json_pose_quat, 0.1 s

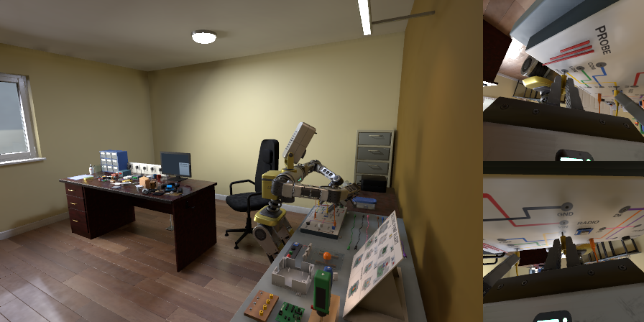R 292 99 62, -66 -15 -73, 24 -97 -2, 11. L 211 227 62, -49 -48 -73, 69 -72 1, 11. Base. Camera 503 -1554 671, -46 87 -17, 89 46 -2
{"right": {"position": [0.292, 0.099, 0.062], "rotation": [0.037, 0.923, 0.117, -0.364], "gripper": 0.011}, "left": {"position": [0.211, 0.227, 0.062], "rotation": [0.141, 0.862, 0.347, -0.343], "gripper": 0.011}, "base": [0.000, 0.000, 0.000]}

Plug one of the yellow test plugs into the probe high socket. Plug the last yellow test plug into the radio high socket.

{"right": {"position": [0.292, 0.099, 0.056], "rotation": [0.038, 0.924, 0.117, -0.363], "gripper": 0.000}, "left": {"position": [0.211, 0.227, 0.055], "rotation": [0.142, 0.862, 0.347, -0.341], "gripper": 0.000}}
